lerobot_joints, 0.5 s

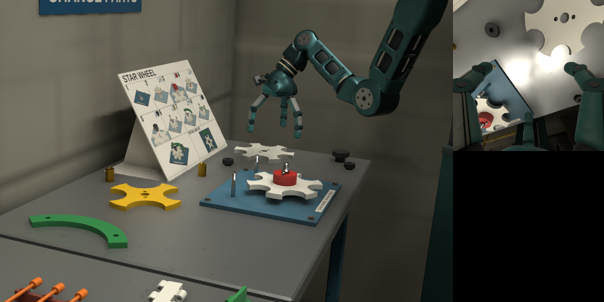R joints -1 15 106 36 -98 129, 477 74 120, 0 0 -100, -42 -91 0, 134, tips 0 -76 152, 65 38 152, -65 38 153. Torso joints 786. Base. Camera -728 1170 485, 77 -59 -26, -60 -80 5
{"j1.pos": -1.3, "j2.pos": 14.6, "j3.pos": 106.1, "j4.pos": 35.7, "j5.pos": -98.2, "j6.pos": 128.8, "grip.pos": 91, "thumb_x.pos": 0.0, "thumb_y.pos": -75.8, "thumb_z.pos": 152.4, "index_x.pos": 65.1, "index_y.pos": 37.6, "index_z.pos": 152.4, "middle_x.pos": -65.2, "middle_y.pos": 37.6, "middle_z.pos": 152.7, "t1.pos": 786.3, "forward.pos": 0.0, "left.pos": 0.0, "turn_left.pos": 0.0}

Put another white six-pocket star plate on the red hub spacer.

{"j1.pos": -1.6, "j2.pos": 14.5, "j3.pos": 106.2, "j4.pos": 35.7, "j5.pos": -98.0, "j6.pos": 128.9, "grip.pos": 91, "thumb_x.pos": 0.0, "thumb_y.pos": -75.6, "thumb_z.pos": 152.4, "index_x.pos": 65.5, "index_y.pos": 37.6, "index_z.pos": 152.3, "middle_x.pos": -65.6, "middle_y.pos": 37.6, "middle_z.pos": 152.7, "t1.pos": 786.3, "forward.pos": 33.3, "left.pos": -1.0, "turn_left.pos": -3.8}
